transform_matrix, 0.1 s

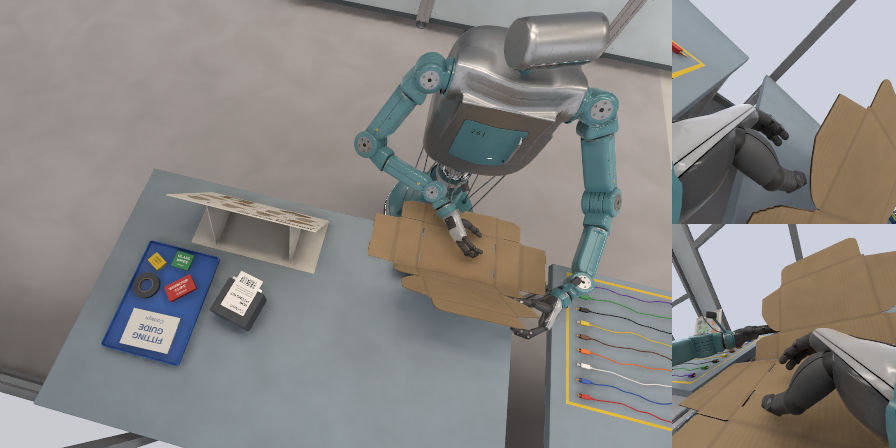R 437 50 898, 12 88 -46, 98 -3 21, 54, tips 15 12 124, 21 81 125, 4 82 125. L 658 170 930, 18 -98 -8, -97 -19 18, 55, tips 15 -12 124, 21 -82 125, 4 -82 125. Base. Camera 979 -336 2056, -39 -7 -92, -24 97 3
right matrix: -0.176 0.976 0.125 0.437 0.472 -0.027 0.881 0.050 0.864 0.214 -0.456 0.898; gripper: 0.054; thumb: 0.015 0.012 0.124; index: 0.021 0.081 0.125; middle: 0.004 0.082 0.125
left matrix: 0.191 -0.965 0.178 0.658 -0.042 -0.189 -0.981 0.170 0.981 0.180 -0.076 0.930; gripper: 0.055; thumb: 0.015 -0.012 0.124; index: 0.021 -0.082 0.125; middle: 0.004 -0.082 0.125
base: 0.000 0.000 0.000

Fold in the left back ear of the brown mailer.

right matrix: -0.332 0.943 0.016 0.442 0.546 0.178 0.818 0.037 0.769 0.280 -0.575 0.898; thumb: 0.015 0.013 0.124; middle: 0.004 0.081 0.125
left matrix: 0.177 -0.955 0.238 0.643 -0.071 -0.254 -0.965 0.219 0.982 0.154 -0.113 0.929
